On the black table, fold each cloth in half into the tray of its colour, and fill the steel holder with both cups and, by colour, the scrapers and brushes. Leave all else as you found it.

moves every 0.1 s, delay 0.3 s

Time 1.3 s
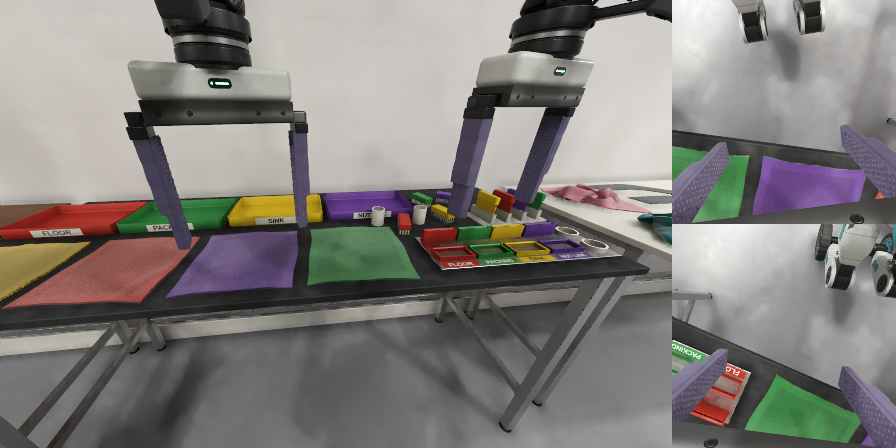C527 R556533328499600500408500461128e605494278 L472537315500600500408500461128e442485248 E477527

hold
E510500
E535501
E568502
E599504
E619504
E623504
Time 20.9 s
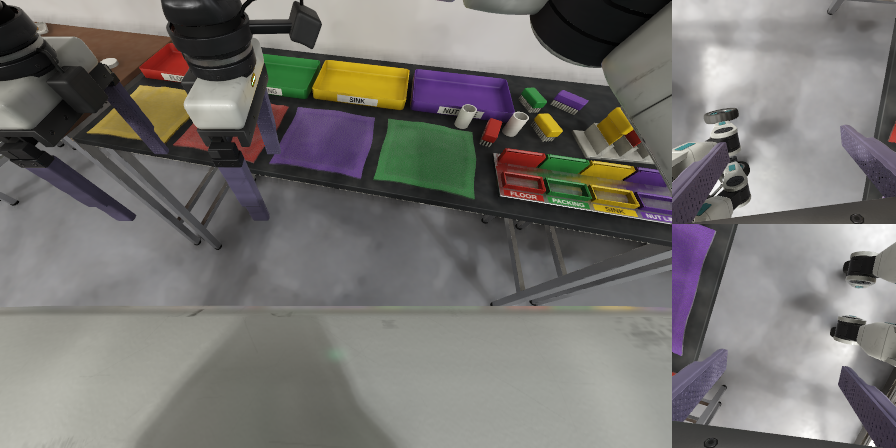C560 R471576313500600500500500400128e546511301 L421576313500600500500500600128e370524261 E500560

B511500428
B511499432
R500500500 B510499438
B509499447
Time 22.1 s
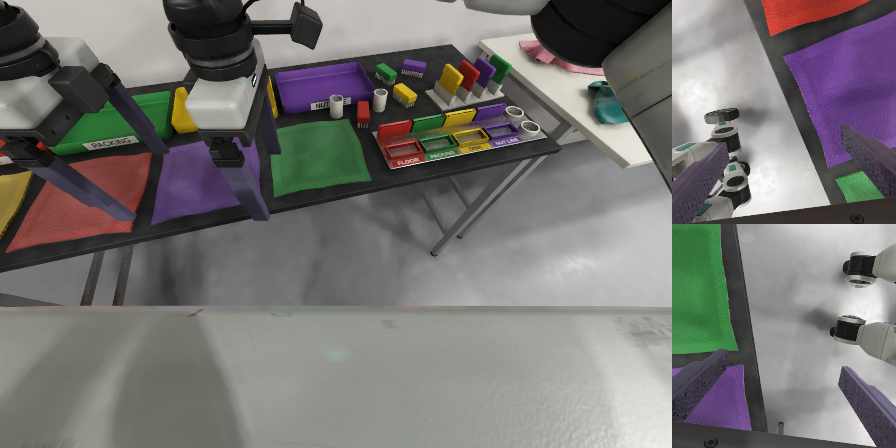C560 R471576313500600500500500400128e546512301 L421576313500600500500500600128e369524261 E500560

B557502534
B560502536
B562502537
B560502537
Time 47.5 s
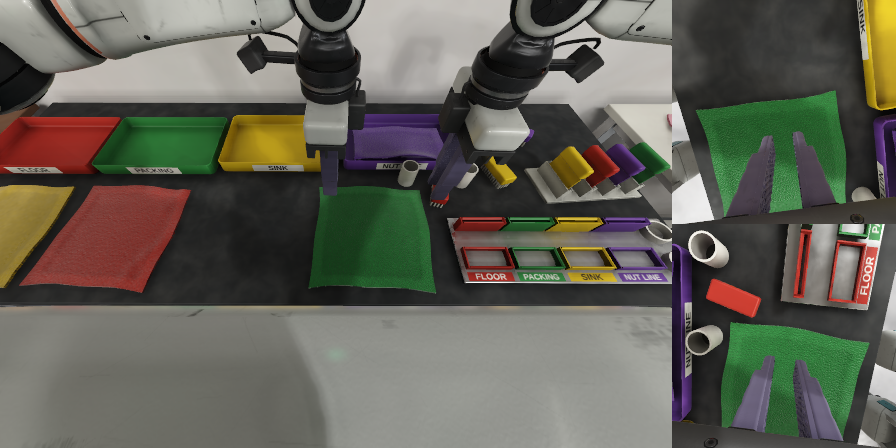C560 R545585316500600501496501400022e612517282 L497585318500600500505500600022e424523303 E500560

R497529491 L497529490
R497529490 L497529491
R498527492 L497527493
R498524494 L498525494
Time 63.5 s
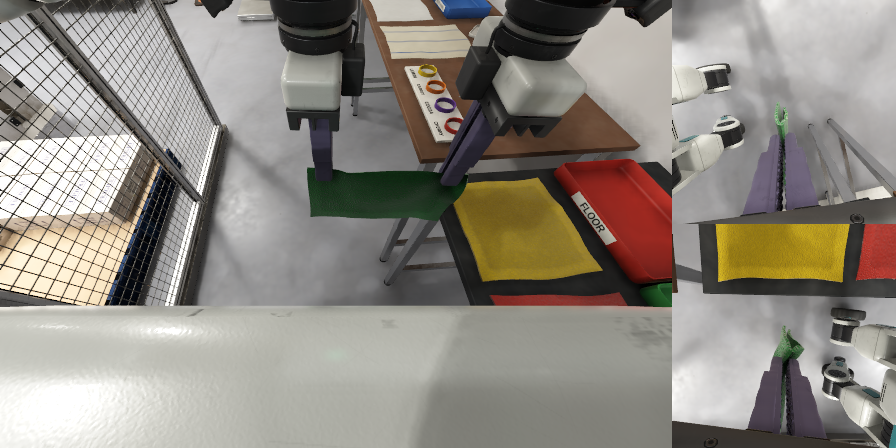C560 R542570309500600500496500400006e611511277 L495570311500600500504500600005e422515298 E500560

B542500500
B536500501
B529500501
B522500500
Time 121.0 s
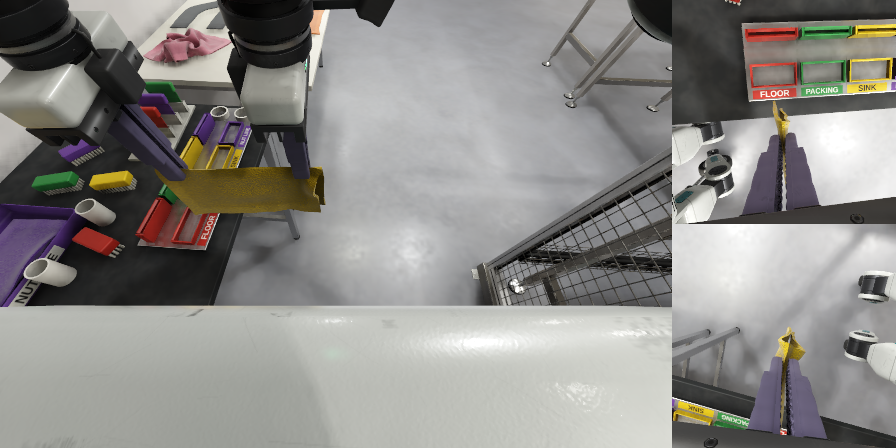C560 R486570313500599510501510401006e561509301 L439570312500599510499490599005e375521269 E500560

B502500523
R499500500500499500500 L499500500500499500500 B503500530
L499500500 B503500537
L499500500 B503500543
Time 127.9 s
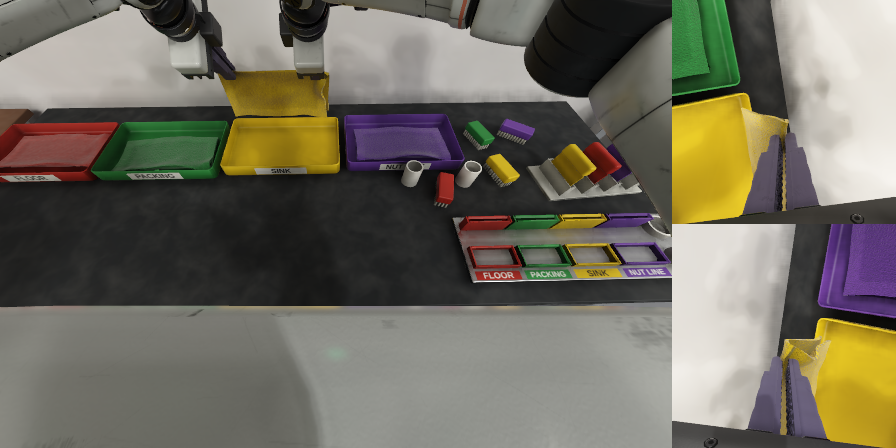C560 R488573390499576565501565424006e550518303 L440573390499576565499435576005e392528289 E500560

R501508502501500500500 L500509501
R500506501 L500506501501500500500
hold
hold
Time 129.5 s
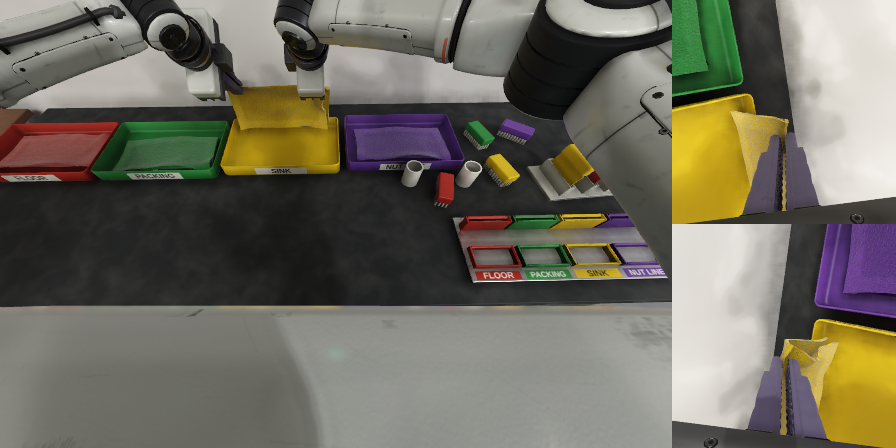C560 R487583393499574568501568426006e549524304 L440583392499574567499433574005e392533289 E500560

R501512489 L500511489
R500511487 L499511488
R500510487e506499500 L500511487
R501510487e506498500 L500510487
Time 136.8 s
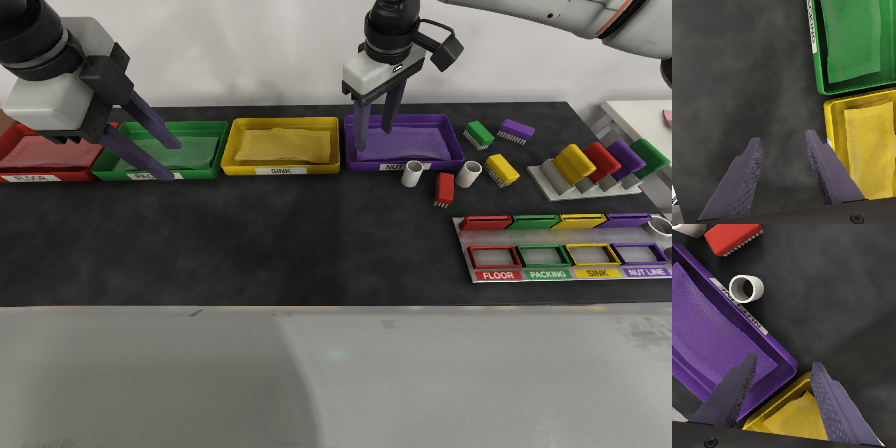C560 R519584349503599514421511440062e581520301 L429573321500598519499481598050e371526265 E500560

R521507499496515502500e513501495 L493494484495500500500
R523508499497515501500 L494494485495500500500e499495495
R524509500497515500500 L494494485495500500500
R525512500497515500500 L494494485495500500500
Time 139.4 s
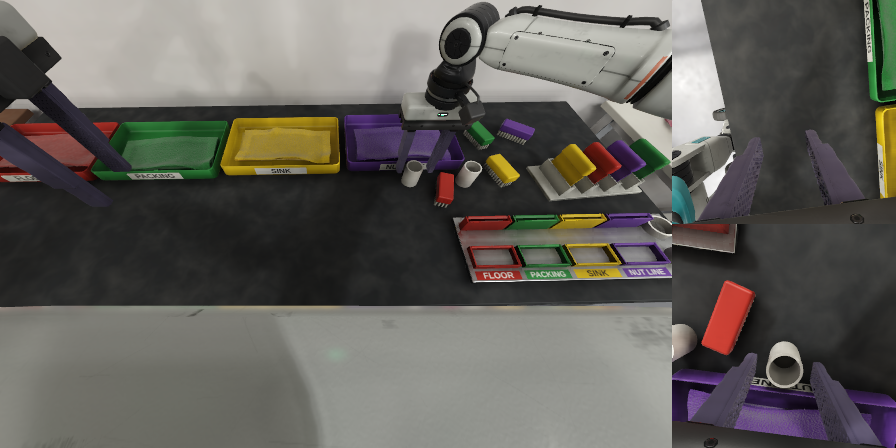C560 R546607349500600500400500499062e598532295 L422565302500600500499500600050e368524257 E500560

hold
hold
R500500500500500500493
hold
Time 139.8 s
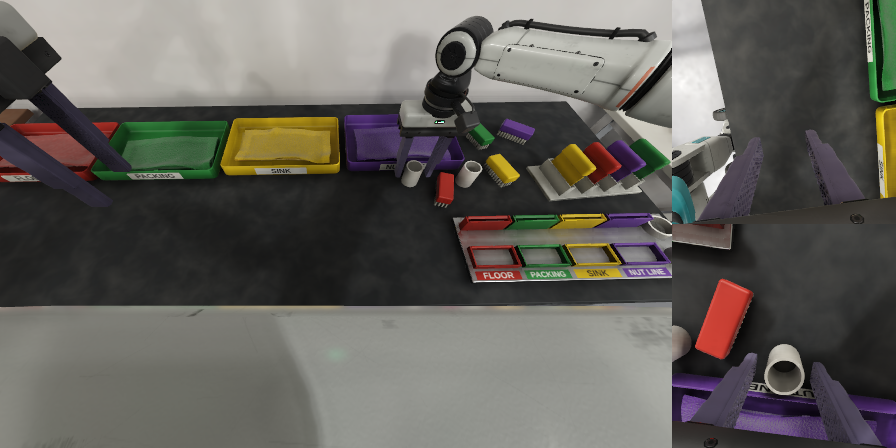C560 R546610349500600500400500499062e598533295 L422565302500600500499500600050e368524257 E500560

hold
R500500500500500500493
hold
R500500500500500500493
hold
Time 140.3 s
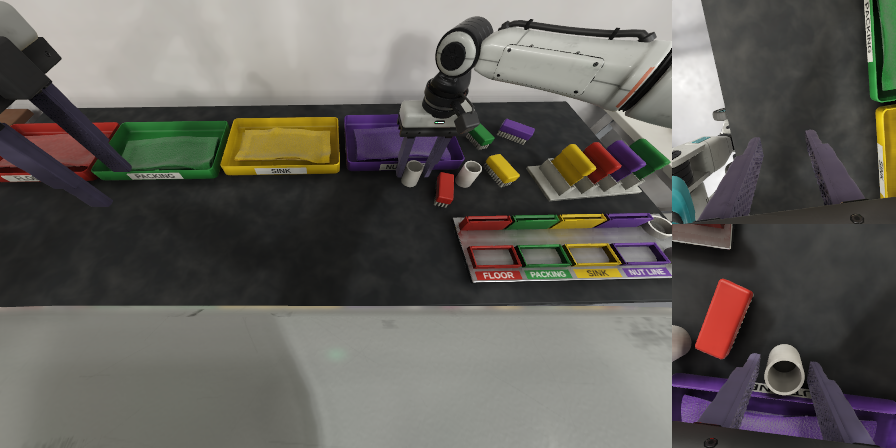C560 R546610349500600500400500499048e598533295 L422565302500600500499500600050e368524257 E500560

R500500500500500500493
hold
hold
hold
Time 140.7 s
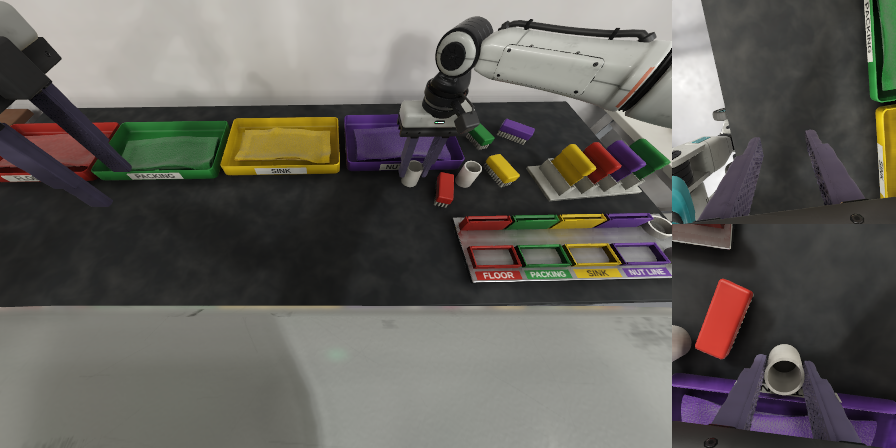C560 R546610349500600500400500499039e598533295 L422565302500600500499500600050e368524257 E500560

R500500500500500500493
R500500500500500500504
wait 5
R500494500
R500486500
R500477500
R500470500
R500465499
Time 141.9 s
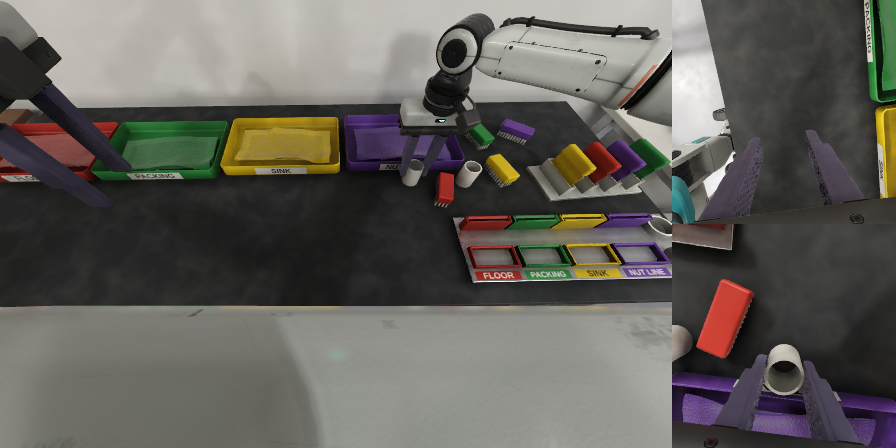C560 R546608349500600500400500499039e598533295 L422565302500600500499500600050e368524257 E500560

R501462498499499500500
R504466495499495500500e503482496
R506472492500491500500
R508478490500487500500
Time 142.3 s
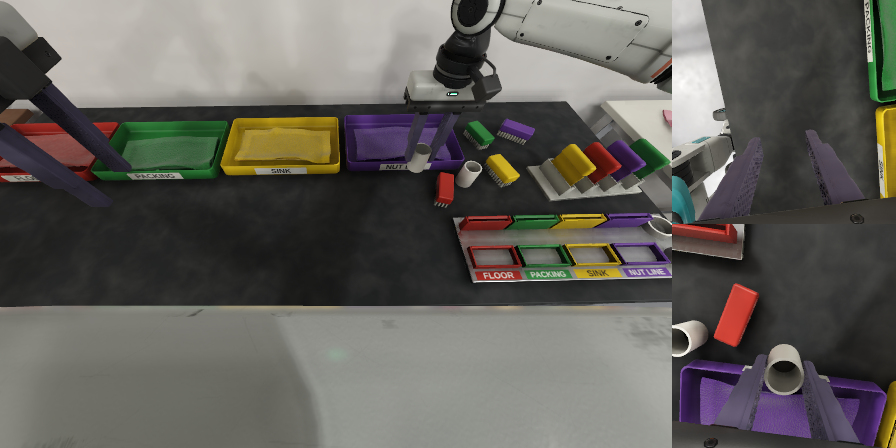C560 R546592348500600500400500498039e599526294 L422565302500600500499500600050e368524257 E500560

R509482488500485500500
R510485487499484499500
R510486487499484499500
R510486486500484500500
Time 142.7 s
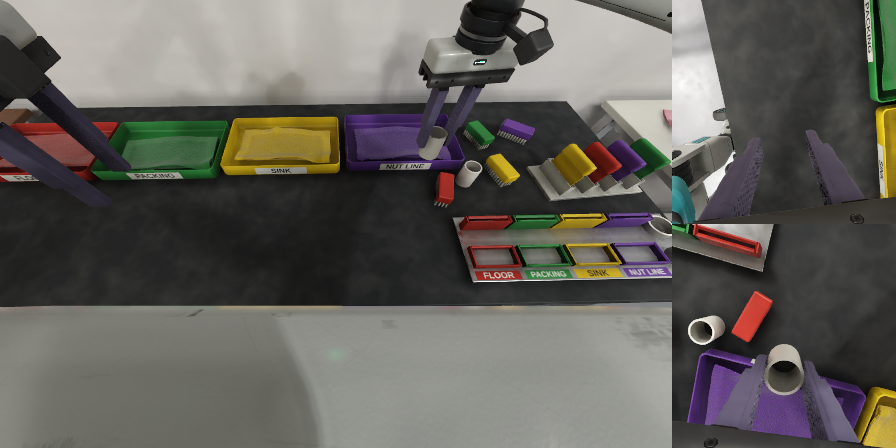C560 R549583345499600500402500483039e602521292 L422565302500600500499500600050e368524257 E500560

R510485486500485500500
R510485486499485500500
R509486487499485500500
R508487489500486500500
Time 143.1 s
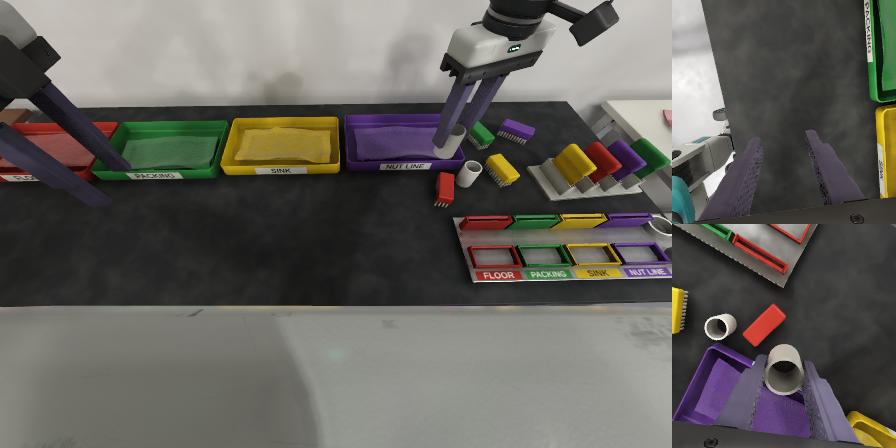C560 R554576339500600501409500459039e607520288 L422565302500600500499500600050e368524257 E500560

R507489490500488500500
R506492492499491500500
R504495495499494500500
hold
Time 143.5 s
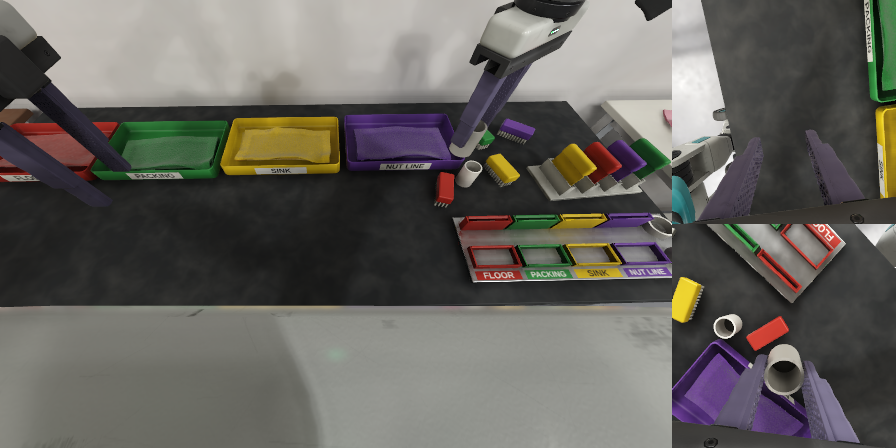C560 R557570333500600501420500440039e611518284 L422565302500600500499500600050e368524257 E500560

hold
hold
B500500498
B499500493
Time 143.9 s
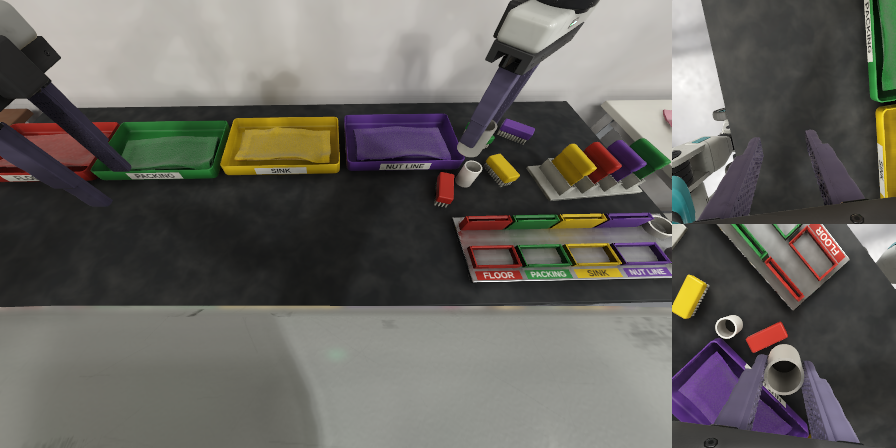C560 R559568332500600500424500435039e613518282 L422565302500600500499500600050e368524257 E500560

B497500485
B496500477
R501499499 L501500500 B494500470
B493500463
B492500456
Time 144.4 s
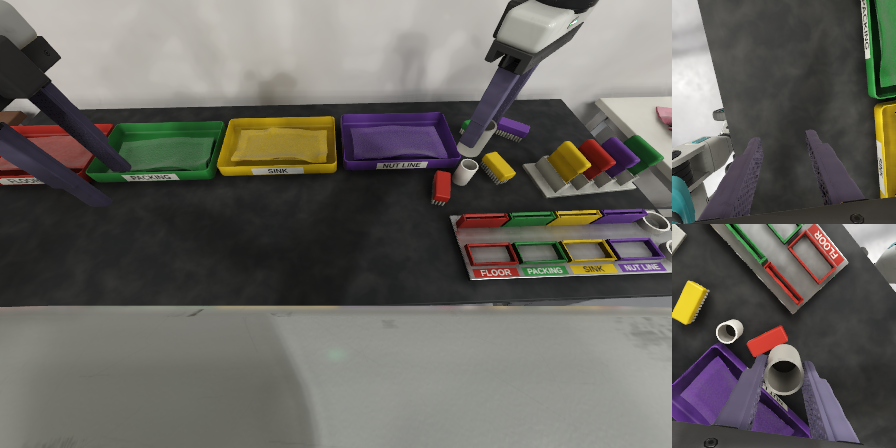C560 R559568332500600499424500435039e613518282 L422565302500600500499500600050e368523257 E500560

R501500500 B491501450
B490501444
L500500500 B489501438
B488500433
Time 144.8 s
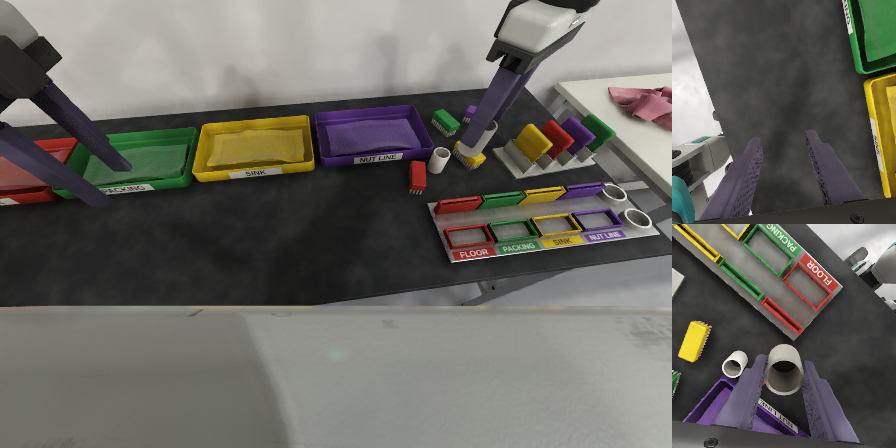C560 R559568331500600500424500435039e613518282 L422565302500600500499500600050e368524257 E500560

R501500499 L501499500 B487501429
L501499500 B486501425
B486501422
B486501420
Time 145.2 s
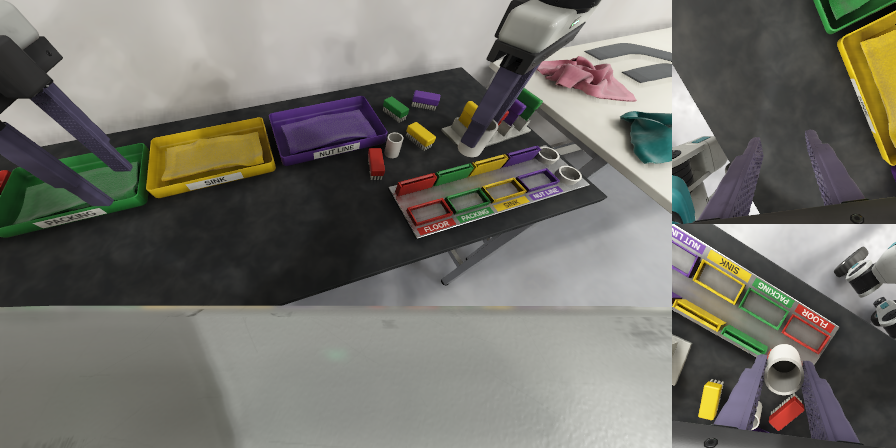C560 R559568331500600500424500435039e613518282 L422565302500600500499500600050e368523257 E500560

B485501419
B485501418
B485501418
B485501418
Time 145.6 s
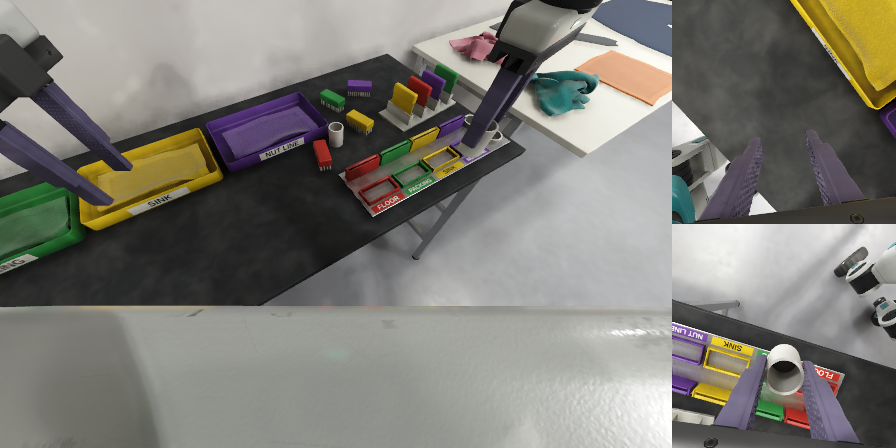C560 R559568331500600500424500435039e613518282 L422565302500600500499500600050e368523258 E500560

B486501420
L500500500 B486501422
B486501425
B487501428
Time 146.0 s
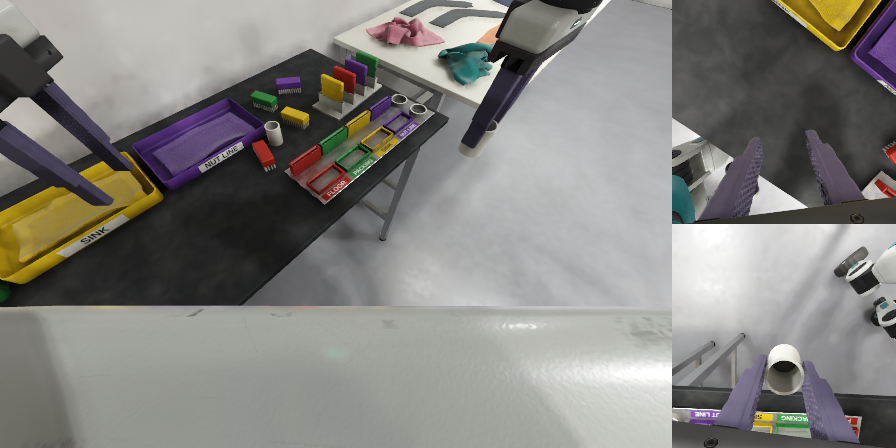C560 R559568331500600500424500435039e613518281 L422565302500600500499500600050e368523258 E500560

B488501433
B489501437
B490501443
B491500449
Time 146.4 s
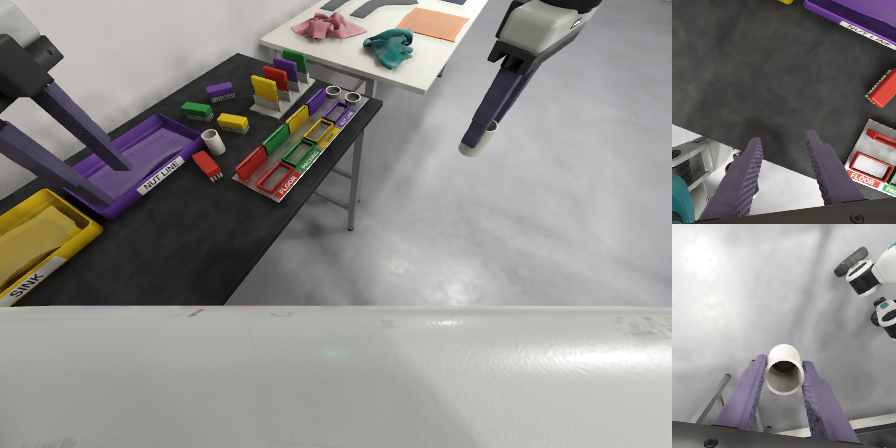C560 R559568331500600500424500435039e613518282 L422565302499600500499500600050e368523258 E500560

L499500500 B492500455
R499500501 B493500461
Re500496499 B494500468
L499500499 B495500476
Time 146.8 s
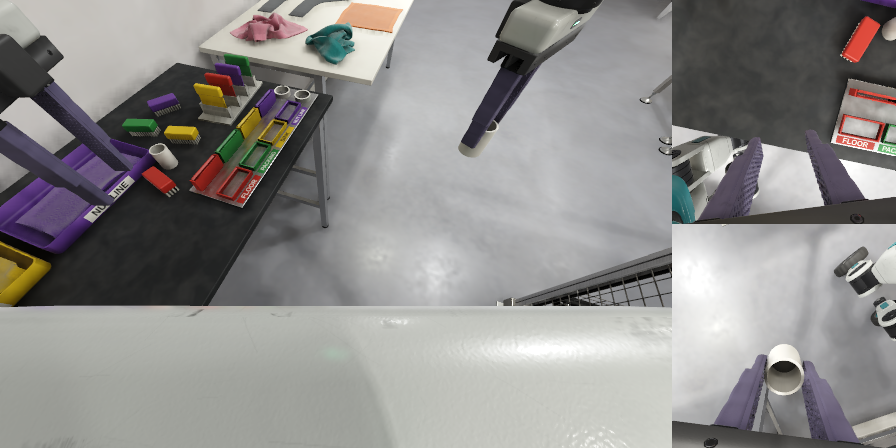C560 R559568331500600500424500435039e613518282 L422565302499600500499500600050e368523258 E500560

B497500484
R499500500 B499500492
B502500498
B509500500
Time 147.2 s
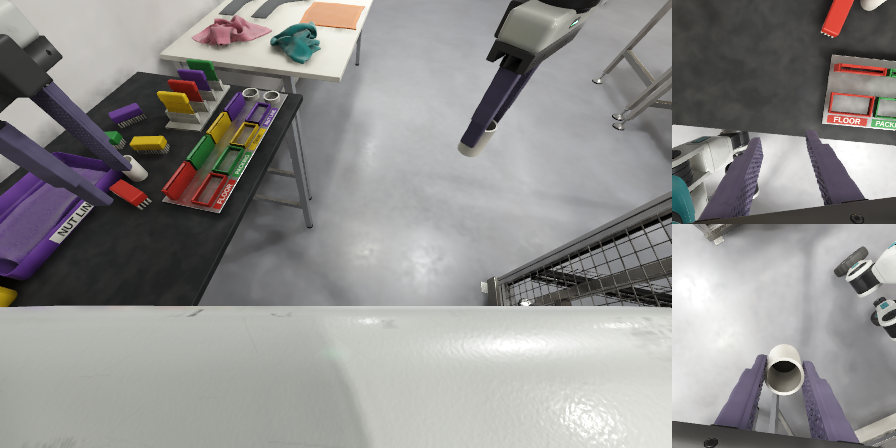C560 R559568332500600500424500435039e613517282 L422565302499600500499500600050e368523257 E500560

B519500500
R500501502500500500500 B529500500
R500501502 B538500500
B546500500
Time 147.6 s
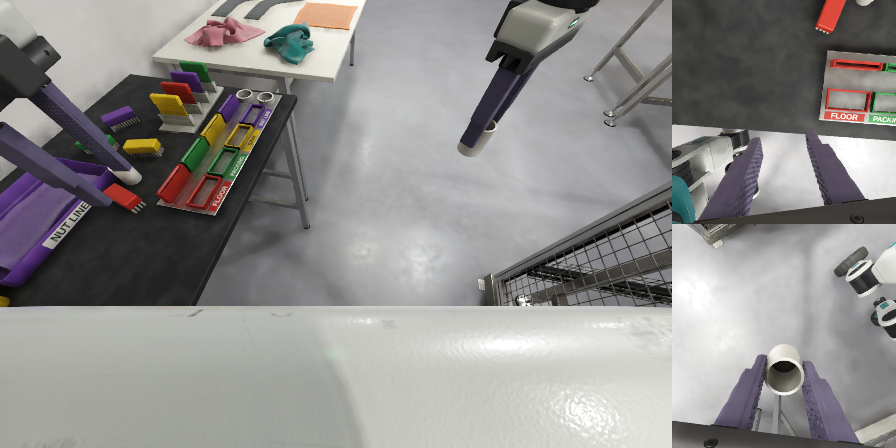C560 R559568332500600500424500435039e613518282 L422564302500600500499500600050e368524258 E500560

B553500500
L500501501 B558500500
B562500499
B566500499
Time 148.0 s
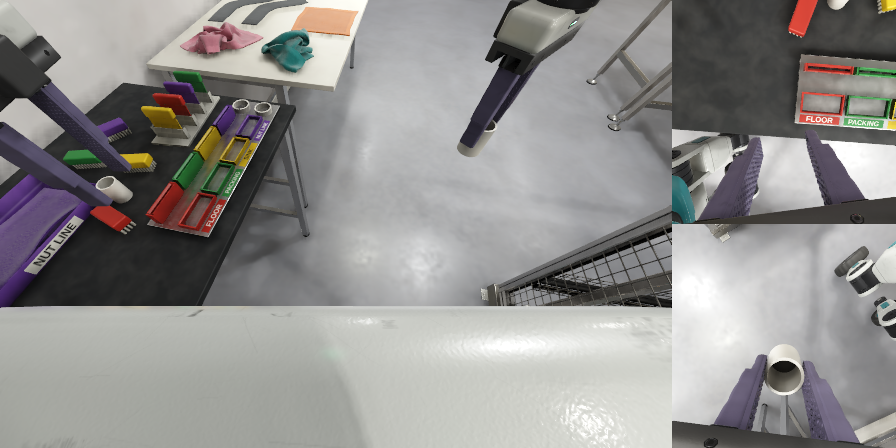C560 R559568332500600500424500435039e613517282 L422565302500600500499500600050e368524258 E500560

B567500500
B567500500
B566500500
B563500500
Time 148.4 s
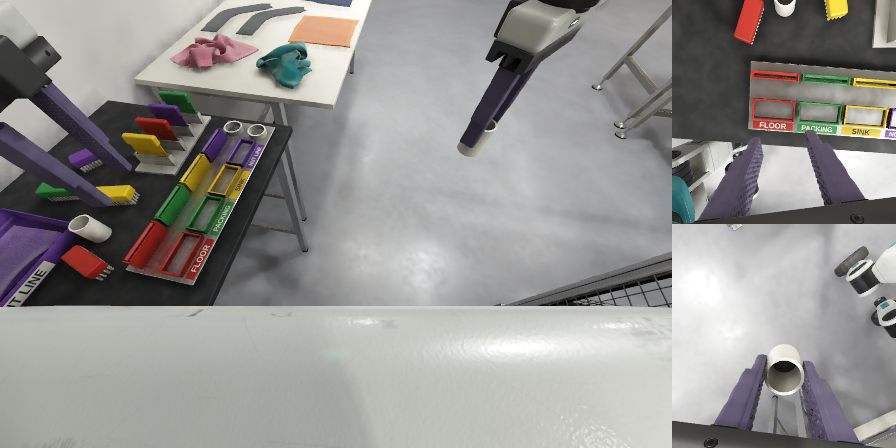C560 R559568332500600500424500435039e613517282 L422565302500600500499500600050e368524257 E500560

B558500500
B552500500
B546500500
B538500500
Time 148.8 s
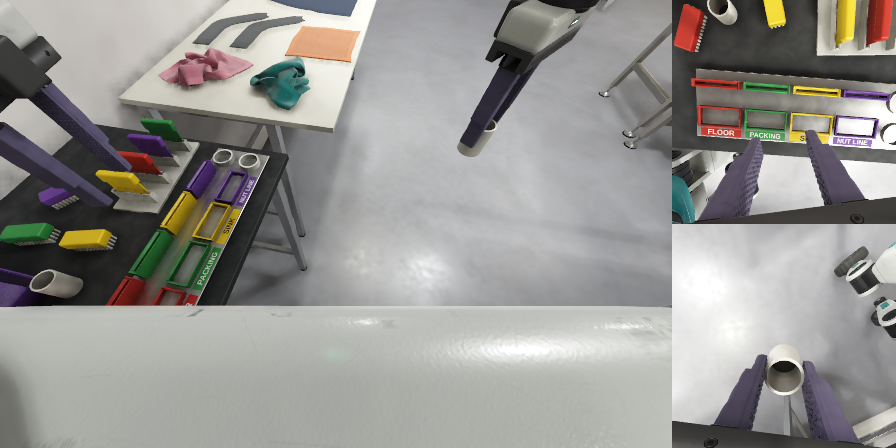C560 R559568331500600500424500435039e613517282 L422565302500600500499500600050e368523257 E500560

B529500500
B519500500
B510500500
B503500502
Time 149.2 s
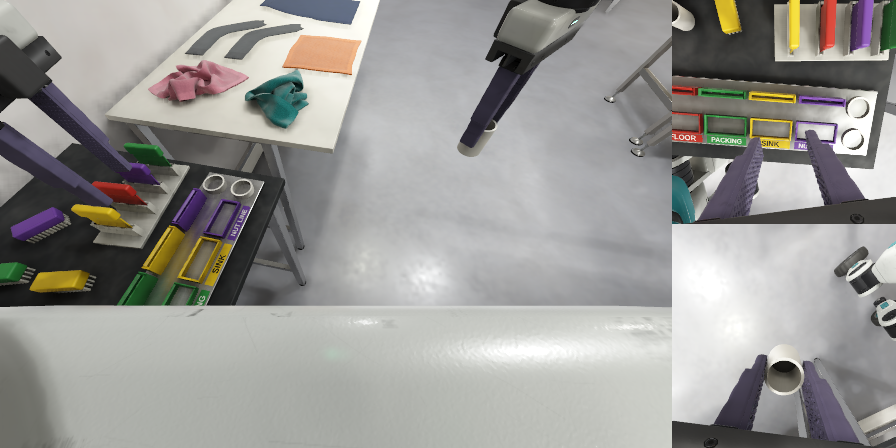C560 R559568331500600500424500435039e613517281 L422565302500600500499500600050e368523257 E500560

B500500508
B500500516
B500500523
R499500501 L499500500 B501500531
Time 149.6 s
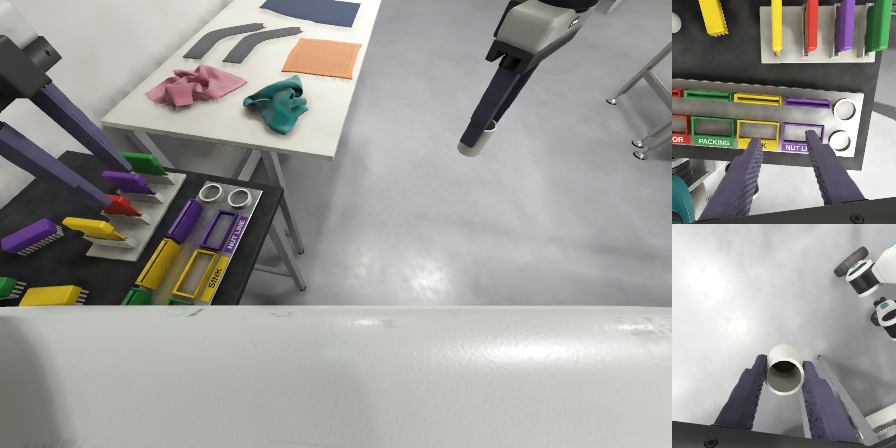C560 R559568331500600500424500435039e613517282 L422565302500600500499500600050e368523257 E500560

B502500539
B502500546
B501500551
L499500499 B501500557
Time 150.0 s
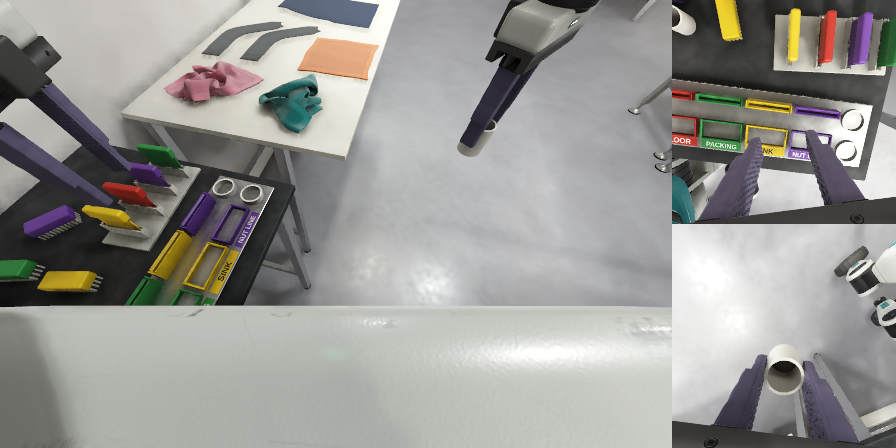C560 R559568332500600500424500435039e613517282 L422565302500600500499500600050e368524257 E500560

R499500500 B502500563
L500500500500499500500 B502500568
B502500572
B502501576
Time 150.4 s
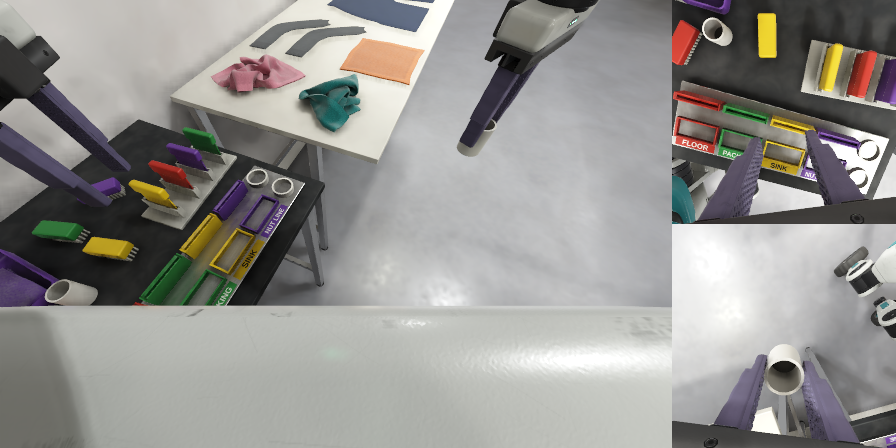C560 R559568332500600500424500435039e613517282 L422565302500600500499500600050e368524257 E500560

L499500499 B502501579
B502500580
B501500581
B501500582
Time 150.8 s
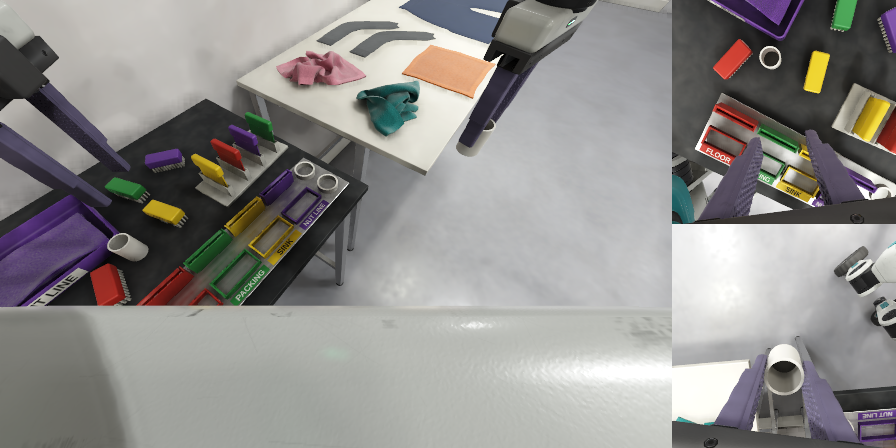C560 R558568332500600500424500435039e612517282 L422565302500600500498500600050e367524257 E500560

R500499500501499500500 B502500583
B502500582
R500500500 B502500579
B502500577
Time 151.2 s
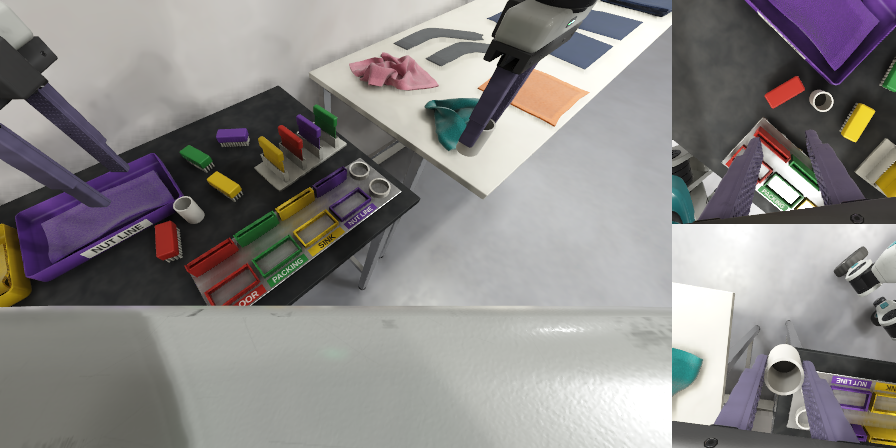C560 R558568332500600500424500435039e612517282 L421565302500600500498500600050e367524256 E500560

B502500574
B502500570
B502500565
B501500560
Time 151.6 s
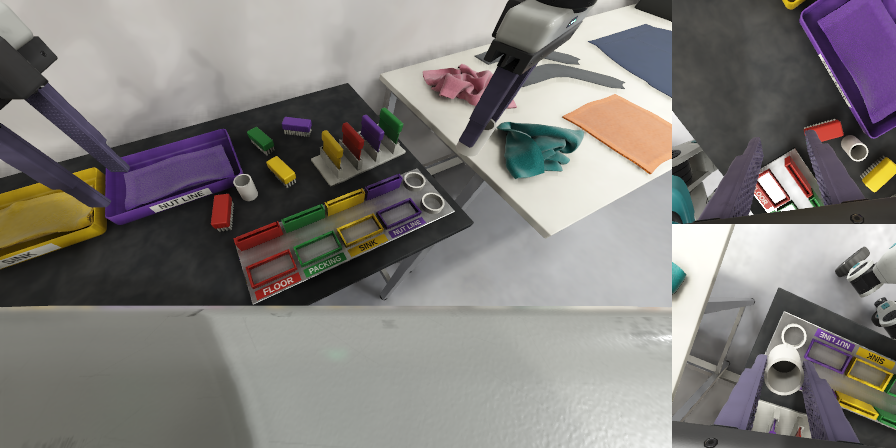C560 R558568332500600500425500434039e613517282 L421565302500600500498500600050e367524256 E500560

B501500555
L501500500 B501500548
R501500500 B501500541
B501500535
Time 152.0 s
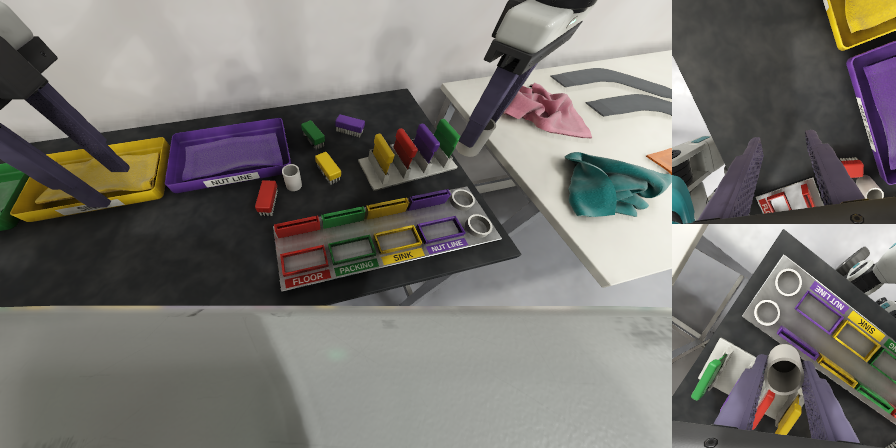C560 R558568332500600500425500434039e613517282 L421565302500600500498500600050e368524256 E500560

R501500499500501500500 B501500528
L500500501 B501500520
B500500511
R501500500 L501500501500501500500
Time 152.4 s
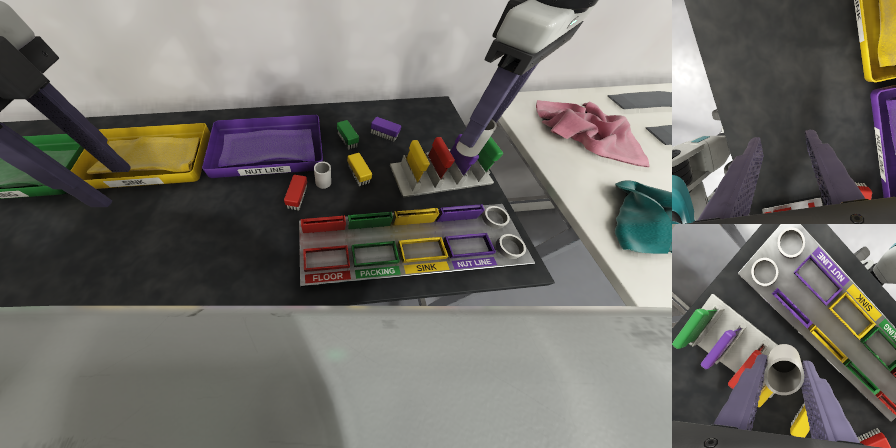C560 R559568332500600500425500434039e613517282 L422565302500600500498500600050e368524257 E500560

hold
hold
L500500500
hold
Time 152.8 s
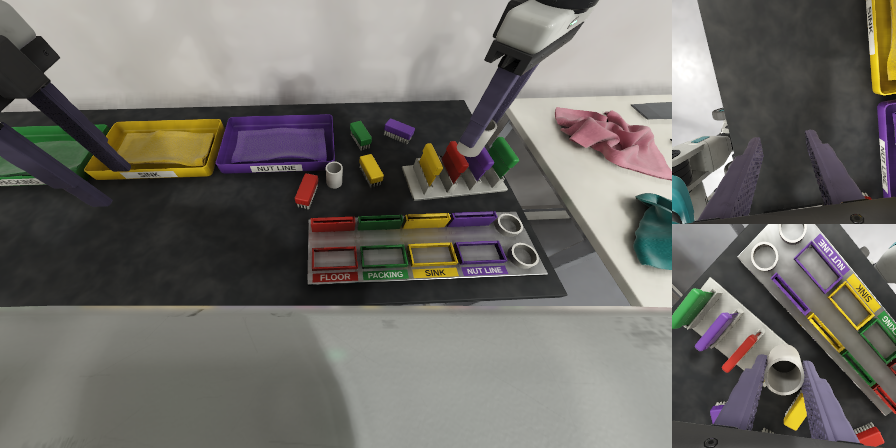C560 R559568332500600500424500435039e613517282 L422565302500600500498500600050e368524257 E500560

hold
R503501499500498500500
R506501497500496500500
R510502495500493500500
R513503493500490500500
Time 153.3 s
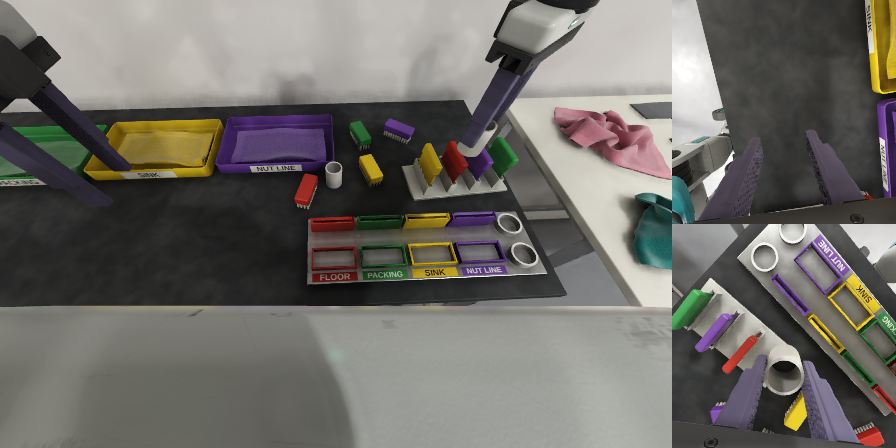C560 R559568332500600500424500435039e613517282 L422565302500600500499500600050e368524257 E500560

R516503491500488500500
R518504490500487500500
R519504490499486500500
R520504490499486500500
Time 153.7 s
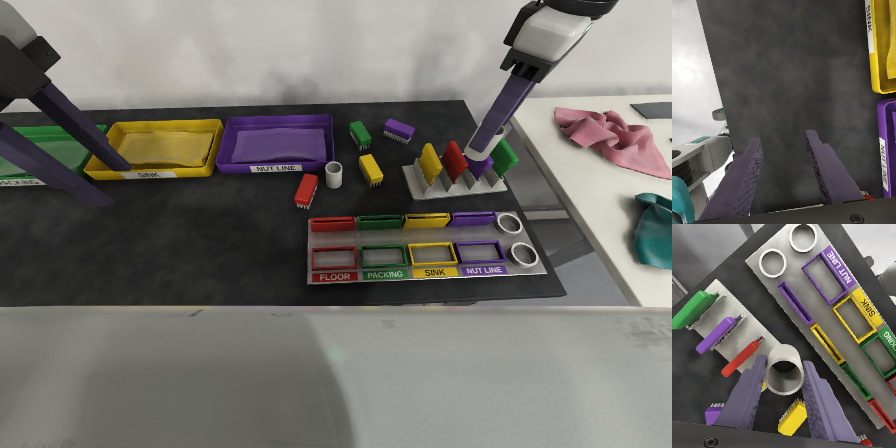C560 R563569330500600500432500427039e616519279 L422565302500600500499500600050e368524257 E500560

R520504490500486500500
R519505490500486500500
R519504490500486500500
R519504490500486500500
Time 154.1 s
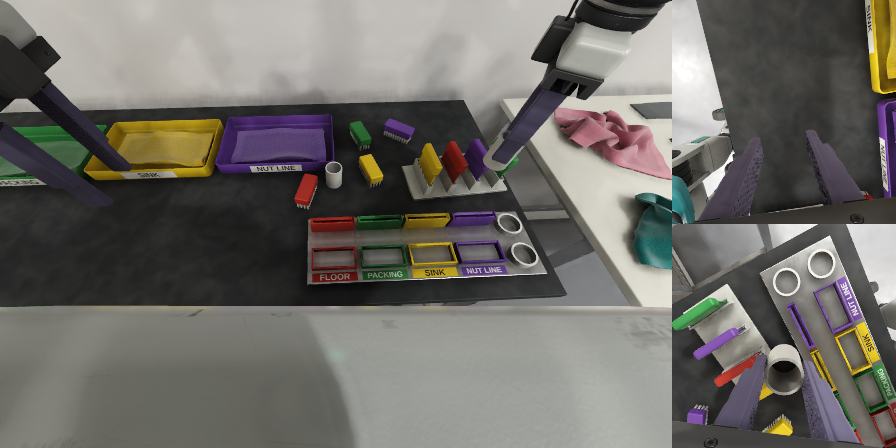C560 R571571325500600500448500414039e622521272 L422565302500600500499500600050e368524257 E500560

R519505490500486500500
R519507490499486499500
R519511490500487499500
R518516491500488500500
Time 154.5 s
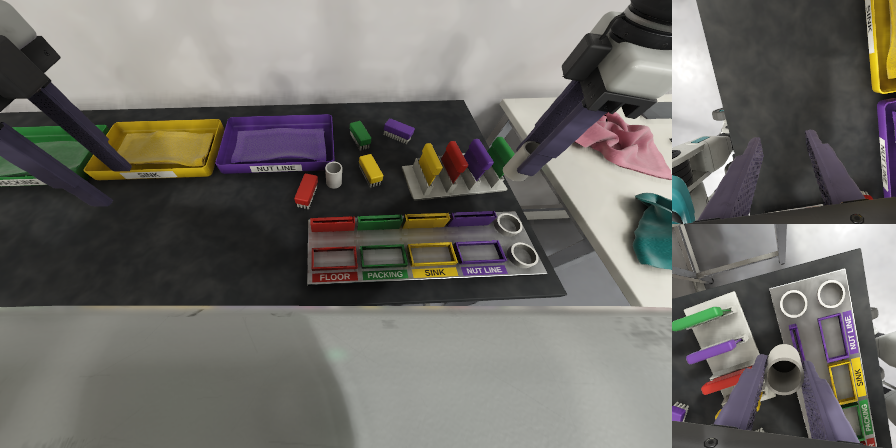C560 R580573321500600500468500405039e627524265 L422565302500600500499500600050e368524257 E500560

R516522492500489500500
R514526493500490500500
R511524494500492500500
R509520495500494500500
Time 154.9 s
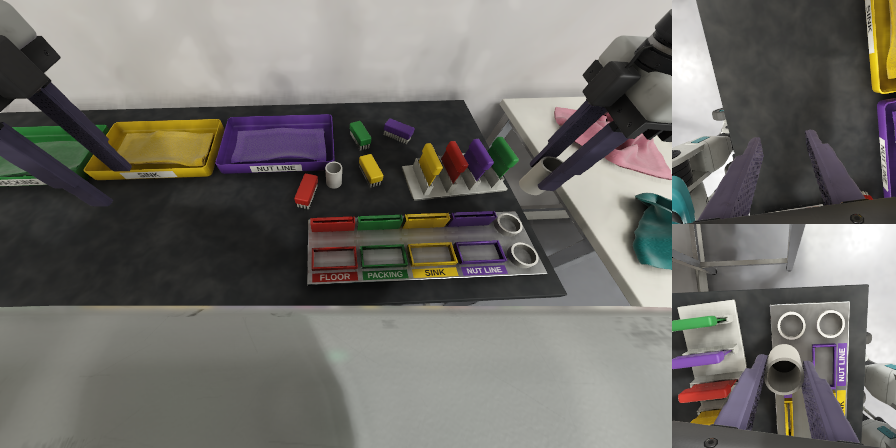C560 R588578317500600500488500401039e631527257 L422565302500600500499500600050e368524257 E500560

R506515496500495500500
R504510498500497500500
R503504499500499500500
R501501500
